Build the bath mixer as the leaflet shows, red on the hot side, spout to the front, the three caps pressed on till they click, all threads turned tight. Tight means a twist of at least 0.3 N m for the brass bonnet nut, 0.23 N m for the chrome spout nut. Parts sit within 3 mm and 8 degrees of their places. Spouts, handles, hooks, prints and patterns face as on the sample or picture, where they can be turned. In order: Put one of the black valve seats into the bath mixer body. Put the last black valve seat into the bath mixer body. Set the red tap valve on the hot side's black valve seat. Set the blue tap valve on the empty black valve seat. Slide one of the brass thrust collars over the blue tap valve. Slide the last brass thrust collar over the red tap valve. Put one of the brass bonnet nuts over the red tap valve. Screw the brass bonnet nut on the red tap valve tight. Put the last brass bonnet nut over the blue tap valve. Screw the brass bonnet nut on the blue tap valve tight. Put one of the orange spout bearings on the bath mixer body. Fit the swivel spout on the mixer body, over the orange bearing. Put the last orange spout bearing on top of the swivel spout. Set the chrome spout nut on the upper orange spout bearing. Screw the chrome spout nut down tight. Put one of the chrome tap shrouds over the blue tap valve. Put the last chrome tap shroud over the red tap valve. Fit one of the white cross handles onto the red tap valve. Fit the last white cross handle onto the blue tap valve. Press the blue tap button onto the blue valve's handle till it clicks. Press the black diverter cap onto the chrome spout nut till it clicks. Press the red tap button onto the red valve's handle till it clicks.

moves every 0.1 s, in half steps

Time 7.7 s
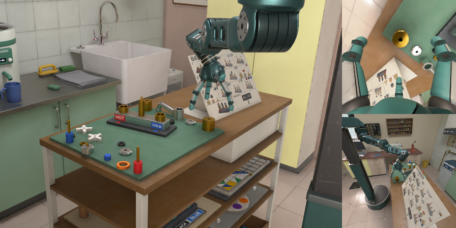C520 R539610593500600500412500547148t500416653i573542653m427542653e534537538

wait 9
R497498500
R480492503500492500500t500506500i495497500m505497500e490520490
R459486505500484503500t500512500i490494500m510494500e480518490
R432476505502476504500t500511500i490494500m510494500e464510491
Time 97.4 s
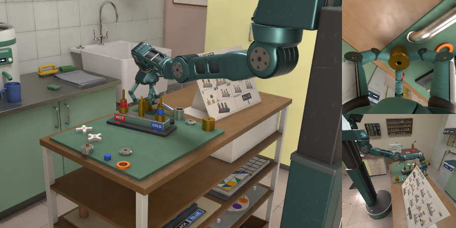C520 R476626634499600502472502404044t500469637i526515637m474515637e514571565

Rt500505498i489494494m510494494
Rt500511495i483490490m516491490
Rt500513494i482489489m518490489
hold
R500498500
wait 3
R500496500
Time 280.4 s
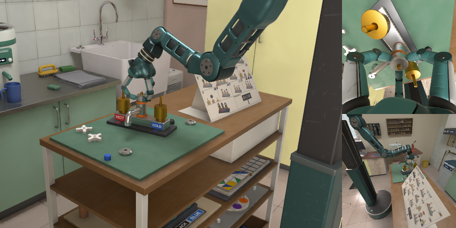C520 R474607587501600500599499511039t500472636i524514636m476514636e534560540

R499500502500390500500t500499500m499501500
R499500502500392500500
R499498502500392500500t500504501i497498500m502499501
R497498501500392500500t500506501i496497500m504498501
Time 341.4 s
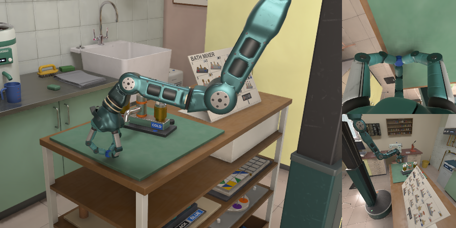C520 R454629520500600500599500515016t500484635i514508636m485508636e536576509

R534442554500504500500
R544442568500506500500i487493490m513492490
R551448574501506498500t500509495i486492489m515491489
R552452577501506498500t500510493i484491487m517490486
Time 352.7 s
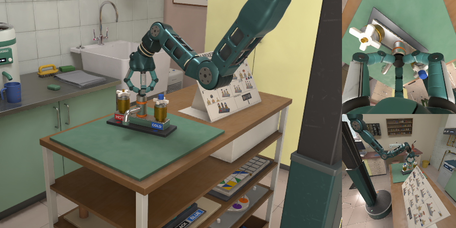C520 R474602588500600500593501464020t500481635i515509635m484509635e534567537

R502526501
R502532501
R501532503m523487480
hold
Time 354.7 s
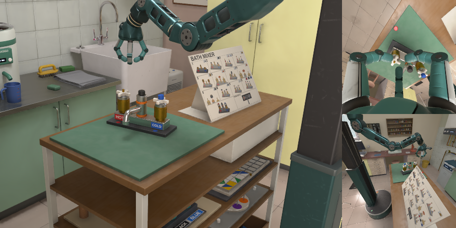C520 R460578617497600504588505452030t500477637i520511636m480512636e519542557

R468450569503510503500
R475462553503508503500
R484474535503504503500
R493490514
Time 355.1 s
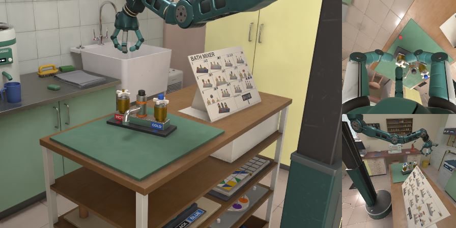C520 R456571627496600506585507449030t500477637i520511636m480512636e515526564

R496496505
hold
hold
hold
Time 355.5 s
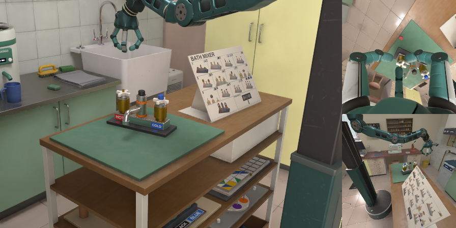C520 R455570627495600506585507449030t500477637i520511636m480512636e515524565

R500506500
R501516498e500518500
R501526498e500530500
R500536500e500540500
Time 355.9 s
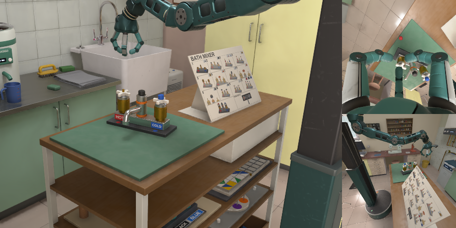C520 R455575627495600506586507449030t500477637i520511636m480512636e515528564

R499542502e500542500
R500554500e500548500
R500558500e501548498
R500552500e501546498
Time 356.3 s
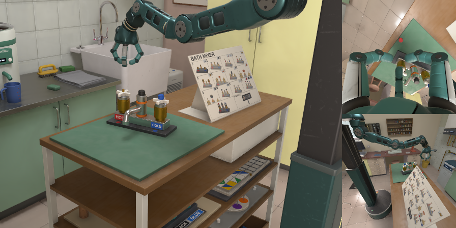C520 R455586627495600506586507449030t500477637i520511636m480512636e515537564

R500542500e500544500
R500540500e500544500
R500542500e500544500
R500542500e500544500
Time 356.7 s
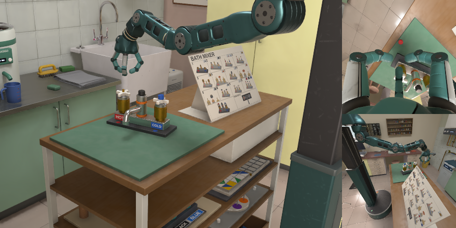C520 R455595627495600506586507449030t500477637i520511636m480512636e515547564

R500542500e500544500
R500544500e500544500
R500544500e500544500
R500544500e500544500
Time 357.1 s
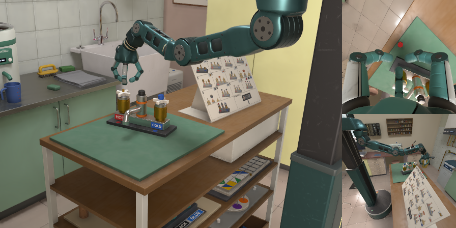C520 R455604627495600506586507449030t500477637i520511636m480512636e515556564

R500544500e500544500
R500542500e500544500
R500544500e500544500
R500544500e500544500
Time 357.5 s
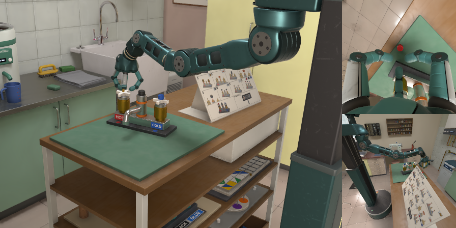C520 R455614627495600506586507449030t500477637i520511636m480512636e515565564

R500542500e500542500
R500542500e500542500
R500542500e500542500
R500538500e500542500
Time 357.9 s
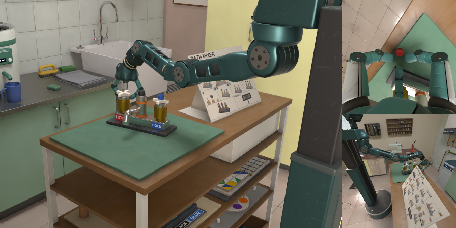C520 R455623627495600506586507449030t500477637i520511636m480512636e515574564

R500528500e499540502
R500516500
hold
hold
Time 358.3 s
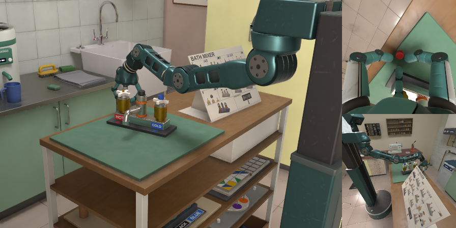C520 R455625627495600506585507449030t500477637i520511636m480512636e515579564

hold
hold
hold
R500508500505502504500
R503514499508502509500
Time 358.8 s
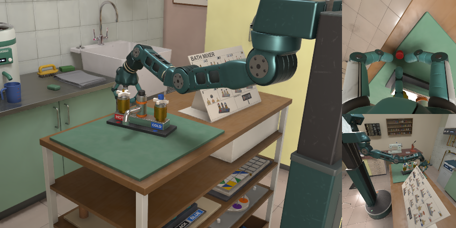C520 R455626627494600507585509448030t500477637i520511636m480512636e515581564

R503526497508500509500
R503532499504500506500t500502500i499499501m502499501
R500532500503500503500t500503499i497499499m503498499
R500522500t500502500i499499500m501499500
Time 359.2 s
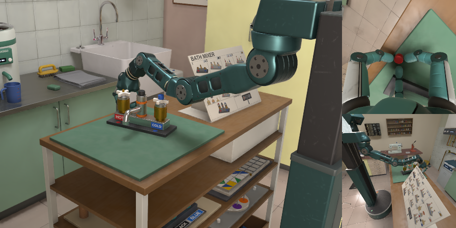C520 R456632627490599511585515449027t500478636i519511636m481511636e518589561

R500512500
hold
hold
Rt500502500i498499500m502499500
